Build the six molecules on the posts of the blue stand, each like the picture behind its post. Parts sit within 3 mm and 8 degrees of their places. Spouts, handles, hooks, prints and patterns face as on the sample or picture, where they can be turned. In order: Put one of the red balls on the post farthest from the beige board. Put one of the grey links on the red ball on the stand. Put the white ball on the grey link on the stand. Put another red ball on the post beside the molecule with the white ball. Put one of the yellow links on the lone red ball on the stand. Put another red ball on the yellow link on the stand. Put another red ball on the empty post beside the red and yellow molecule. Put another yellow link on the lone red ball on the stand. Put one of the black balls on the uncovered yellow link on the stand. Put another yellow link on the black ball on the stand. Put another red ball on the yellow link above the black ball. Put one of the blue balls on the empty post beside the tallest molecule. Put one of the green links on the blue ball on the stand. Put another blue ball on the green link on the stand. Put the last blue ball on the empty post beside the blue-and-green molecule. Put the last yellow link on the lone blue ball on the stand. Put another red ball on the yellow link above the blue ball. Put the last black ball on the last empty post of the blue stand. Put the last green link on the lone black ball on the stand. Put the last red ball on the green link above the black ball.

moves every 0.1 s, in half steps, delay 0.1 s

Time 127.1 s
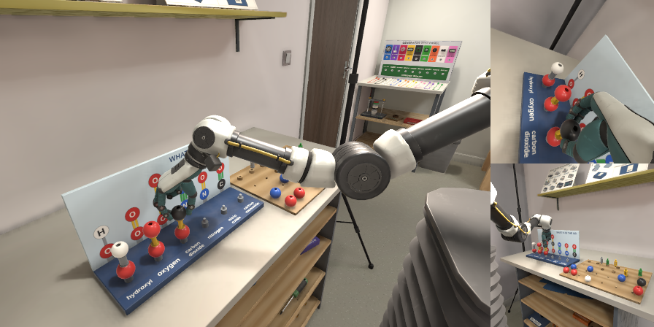C528 R455600382499600500403499476029t515525624i523569625m506570625r490543556l478542550e551561364

R502496499t502530489i499486496
R502496499
hold
hold
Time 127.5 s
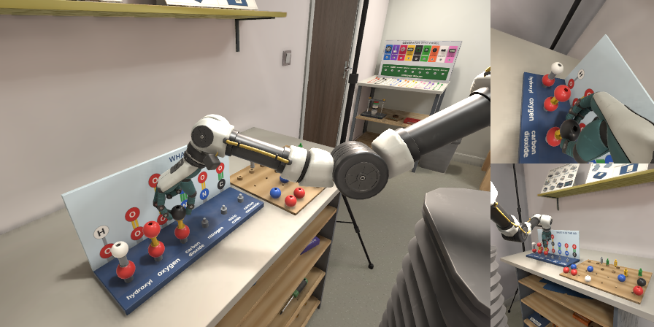C528 R454599382500600500403500476029t515525624i524569625m506570625r490543556l478542550e551561364

hold
hold
R503496497
hold
hold
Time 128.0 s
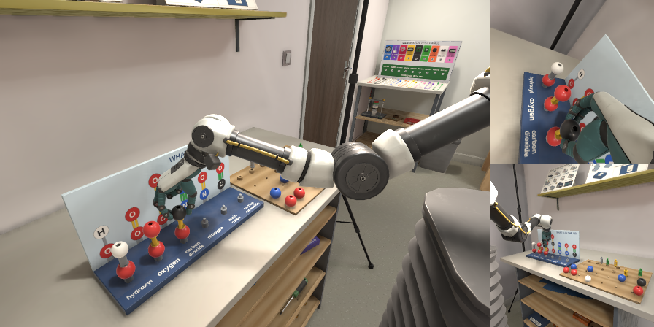C528 R455599382500600500403500476029t515525624i524569625m506570625r490543556l478542550e551561364

R503496497
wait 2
Rt501522493i498490497m500489496
R502494496t500508498i499497499m500496499
Rt500499500i500501500m500501500
R502490496t500497500i500503500m500503500
R502480499t500496500i500505500m500505500
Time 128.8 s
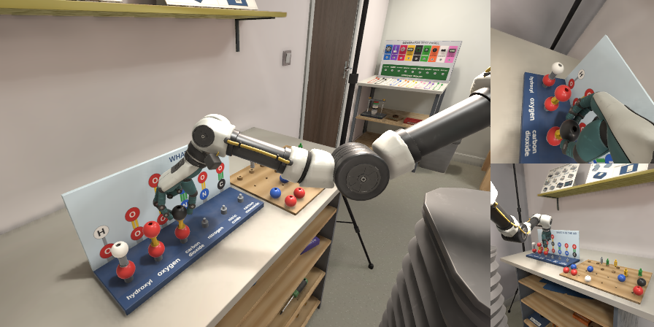C528 R455599382500600500403500476031t515524624i524570625m506571625r490543556l478542550e552562364

R502470499t500494500i500506500m500505500r500498504l501498504
R505460503t500496500i500503500m500502500r500499503l500499503
R512456511t500498500m500499500r500498507l501498506
R526458531r500499504l500499502
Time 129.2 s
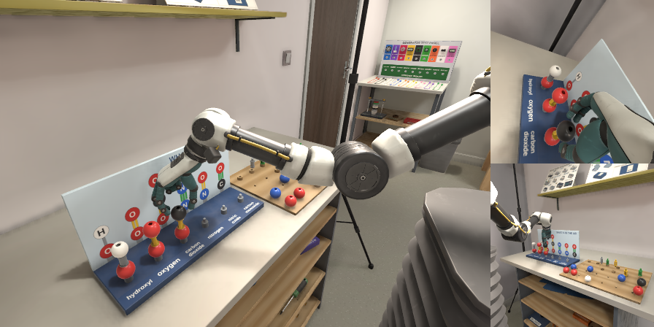C528 R455596382500600500403500476042t515519624i524575625m506576626r490542558l478541552e551561364

R543468552500502500500t500501500r500500504l501498503
R561480574500506500500r500500502l501499503
R572486586500510500500r500500502
R575492591500512500500r500500502
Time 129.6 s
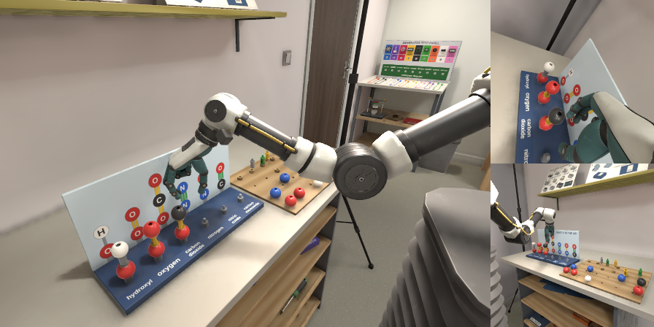C528 R462589392500600500403500478042t515519624i524575625m506575625r490541563l479539557e554565369

R575498591500512500500r500500502l500500501
R576502588500512500500r500499501
R577504590500514500500r500499501
R577506590499516498500
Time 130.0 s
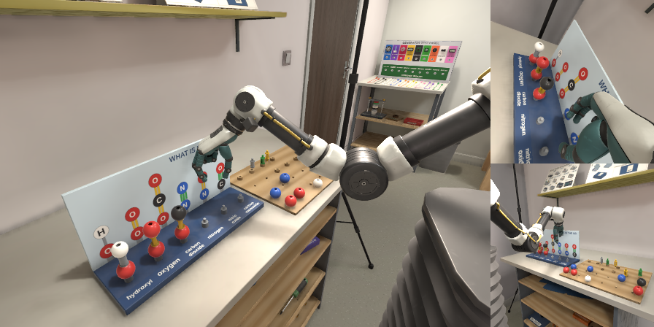C528 R477588410499600500401499486041t515519624i524575625m506575625r490541566l479538559e563573380

R578510591500518497500
R580512590502518499500
R577514587500518500500
R578514588500518500500
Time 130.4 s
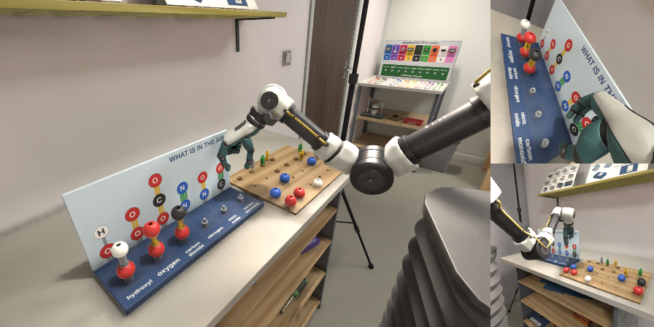C528 R492591428500600500400500497041t515519624i524575625m506575625r490540566l479538559e576578394

R578514588500518500500
R578514588500518500500
R578516588500518500500
R577516587500518500500
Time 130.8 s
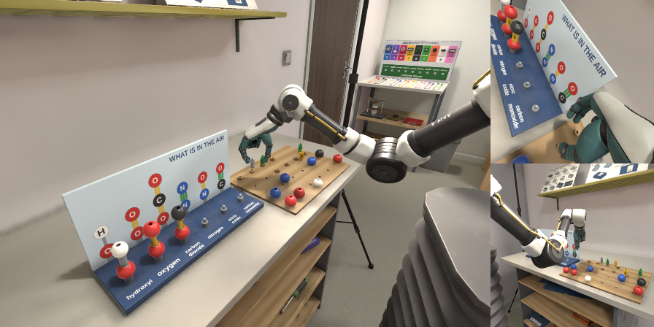C528 R507594445500600500400500509041t515519624i524575625m506575625r490540566l479538559e594579409

R577516587500518500500
R578516588500518500500
R577516587502516499500
R578518588502516499500
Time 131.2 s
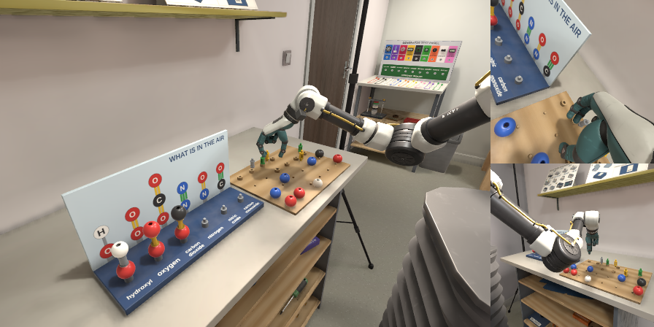C528 R522598463500600499402500521041t515519624i524575625m506575625r490540566l479538559e613572422

R577518587500514500500
R578518588500512500500
R577516587501512502500
R575516584501510502500
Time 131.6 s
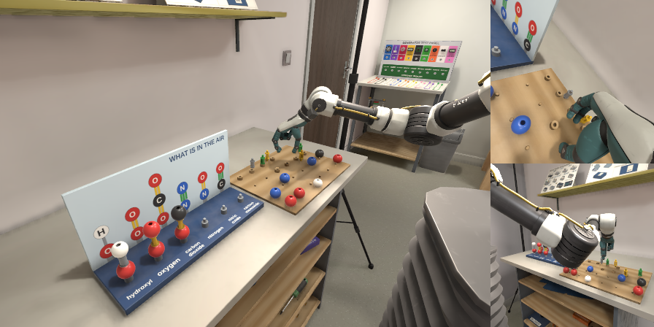C528 R537602480500600499405500530041t515519624i524575625m506575625r490540566l479538559e627562431

R569516577500508500500
R558514566
R548512554502502499500
R535508536
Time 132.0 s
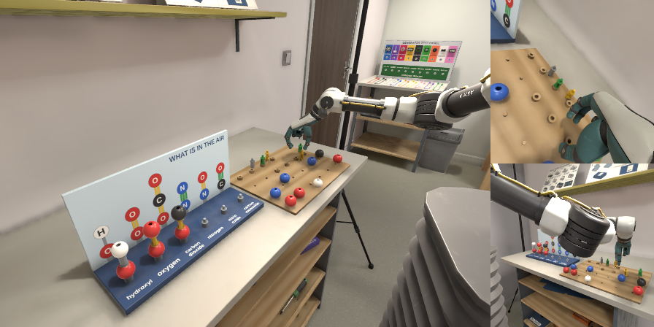C528 R550606496500600499406500535041t515519624i524575625m506575625r490540566l479538559e633553435

R524506522
R512504508
hold
hold
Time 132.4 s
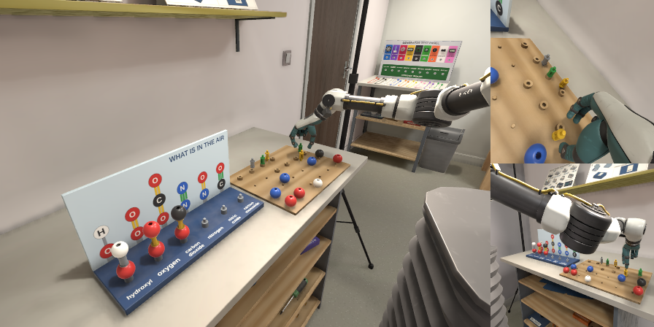C528 R555608502500600500407500536041t515519624i524575625m506575625r490540566l479538559e633552436

hold
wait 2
R499494496
hold
hold
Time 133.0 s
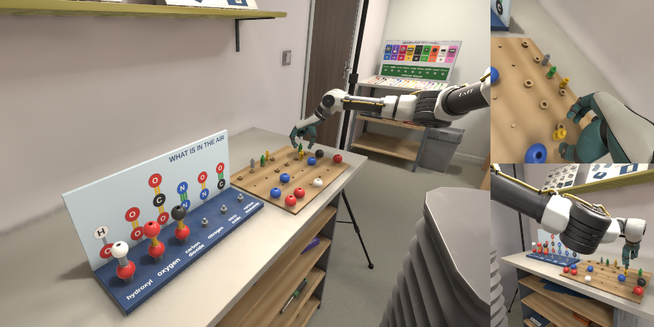C528 R555608502500600500407500536041t515519624i524575625m506575625r490540566l479538559e633552436

R500496497
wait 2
R500508497t500503500i499499500m500498500l500501500
R502520499t501513498i499494499m500493498r500500498l500501499
R500532497t500504499i500498500m500497499r500500499l500501500
R500536497t501514497i500493499m500493498r500500498l501500499
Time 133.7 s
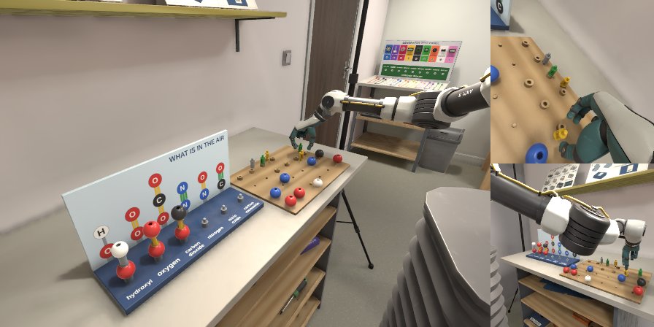C528 R555610502500600500407500536036t515522624i523574625m506572625r490540566l478539559e632554435

R499534496t499495501i500500501m500502501r500500501l501500501
R500528497
R500516497
R502510496t500496501
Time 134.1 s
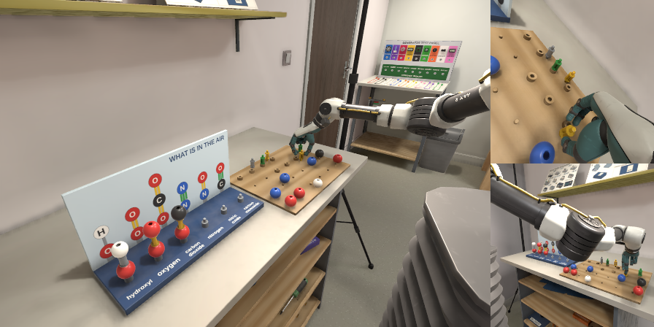C528 R555617502500600500407500536030t515526624i523571625m506570625r490540566l479539559e629558433

hold
R502498499
hold
R500496497
